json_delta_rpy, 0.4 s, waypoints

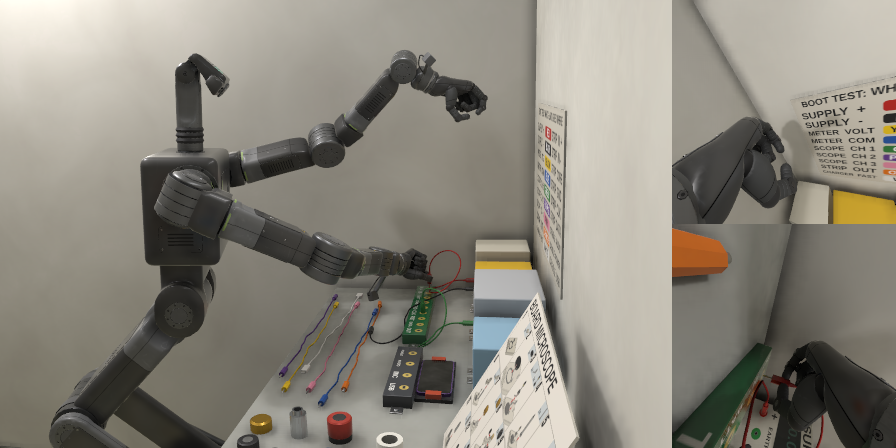R 636 178 809, 91 4 -41, -3 100 3, 1, tips 18 36 105, 19 57 107, 7 45 62, -10 43 56, -22 42 51. L 724 55 1258, 38 -21 -90, -91 -26 -32, 8, tips 18 -30 106, 18 -64 108, 6 -43 74, -10 -40 66, -22 -39 59. Base. Camera 267 -1493 1339, 6 98 -21, 100 -7 -5

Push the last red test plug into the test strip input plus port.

{"right": {"position": {"x": 0.2, "y": -0.5, "z": -5.1}, "grip": 0.00, "thumb": {"thumb_x": 0.9, "thumb_y": 6.0, "thumb_z": -2.9}, "index": {"index_x": 1.1, "index_y": -6.5, "index_z": -3.8}, "middle": {"middle_x": 0.0, "middle_y": -0.8, "middle_z": 0.7}, "ring": {"ring_x": 0.0, "ring_y": 0.6, "ring_z": -0.6}, "little": {"little_x": 0.5, "little_y": -0.1, "little_z": 0.3}}, "left": {"position": {"x": 0.0, "y": 0.0, "z": -0.1}, "rotation": {"roll": 0.1, "pitch": 0.0, "yaw": 0.0}, "thumb": {"thumb_x": 0.1, "thumb_y": 0.0, "thumb_z": 0.0}, "index": {"index_x": 0.0, "index_y": 0.4, "index_z": -0.6}, "middle": {"middle_x": 0.4, "middle_y": 0.0, "middle_z": 0.4}, "ring": {"ring_x": -0.1, "ring_y": -0.3, "ring_z": -0.8}, "little": {"little_x": 0.2, "little_y": 0.1, "little_z": -0.5}}, "base": {"forward": -0.1, "left": -0.1, "turn_left": 0.0}}
